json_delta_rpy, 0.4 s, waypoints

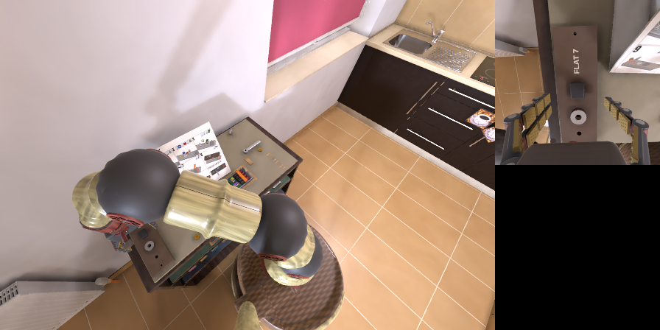R 401 466 81, 0 0 -100, 22 -98 0, 110. Base. Camera 37 164 904, 47 -27 -84, -49 -87 1

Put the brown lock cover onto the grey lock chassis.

{"arm": {"position": {"x": -0.6, "y": 0.2, "z": -40.4}, "rotation": {"roll": -0.1, "pitch": 0.0, "yaw": 0.0}}}
